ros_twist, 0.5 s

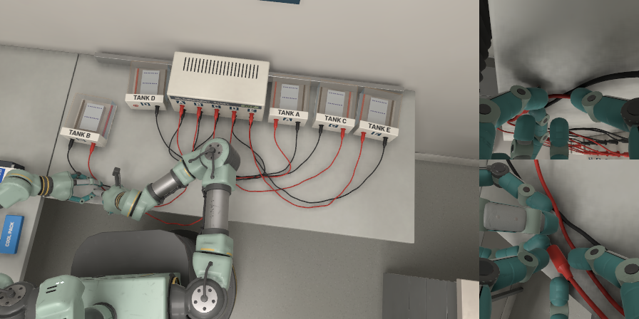R 354 144 21, 25 64 -72, -27 -67 -69, 21, tips 0 -19 146, 16 8 146, -17 10 146. L 389 179 23, 10 -64 -76, 80 51 -32, 25, tips 0 20 146, 17 -10 146, -18 -10 147. Base. Camera 143 -298 1242, 25 -1 -97, -5 -100 0

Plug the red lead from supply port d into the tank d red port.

right_twist: {linear: {x: 0.004, y: -0.001, z: -0.008}, angular: {x: 0.00, y: 0.00, z: 0.00}}
right_gripper: {position: 0.011}
right_thumb: {thumb_x: 0.000, thumb_y: 0.012, thumb_z: -0.001}
right_index: {index_x: -0.003, index_y: -0.003, index_z: 0.000}
right_middle: {middle_x: 0.006, middle_y: -0.003, middle_z: 0.000}
left_twist: {linear: {x: 0.000, y: -0.001, z: 0.000}, angular: {x: 0.00, y: 0.00, z: 0.00}}
left_gripper: {position: 0.025}
left_thumb: {thumb_x: 0.000, thumb_y: 0.000, thumb_z: 0.000}
left_index: {index_x: 0.000, index_y: 0.000, index_z: 0.000}
left_middle: {middle_x: 0.000, middle_y: 0.000, middle_z: 0.000}
cmd_vel: {linear: {x: 0.000, y: 0.000}, angular: {z: 0.000}}
